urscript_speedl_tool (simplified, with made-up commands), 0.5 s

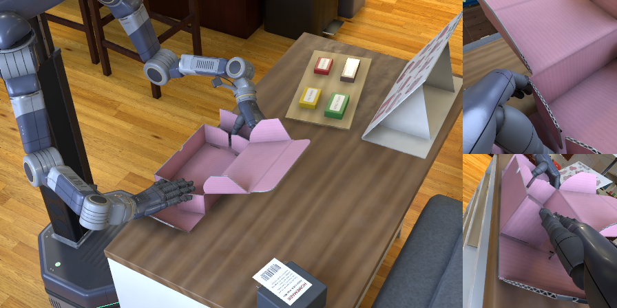R -237 1314 1206, 30 92 25, 72 -39 57, 29, tips 55 104 75, 27 143 98, 4 153 102, -17 146 96, -40 123 85. L -16 1295 1426, -26 86 -44, -61 21 77, 96, tips 21 13 122, 21 -97 126, 4 -106 125, -12 -106 122, -28 -105 102. Base. Camera 1320, -3 68 74, 100 4 0

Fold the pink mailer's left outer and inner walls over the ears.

right: speedl(in_tool([0.000, 0.000, 0.000, 0.00, 0.00, 0.00]), a=5)
right: rq_move(171)
right: set_thumb([0.000, 0.000, 0.000])
right: set_index([-0.002, 0.005, -0.004])
right: set_middle([0.000, 0.000, 0.000])
right: set_ring([0.000, -0.002, 0.002])
right: set_little([0.001, 0.001, -0.001])
left: speedl(in_tool([0.000, 0.000, 0.000, 0.00, 0.00, 0.00]), a=5)
left: rq_move(33)
left: set_thumb([-0.002, 0.000, 0.001])
left: set_index([0.000, 0.000, 0.000])
left: set_middle([0.000, 0.000, 0.000])
left: set_ring([0.000, 0.000, 0.000])
left: set_little([0.000, 0.000, 0.000])
set_base([0.000, 0.000, 0.000])
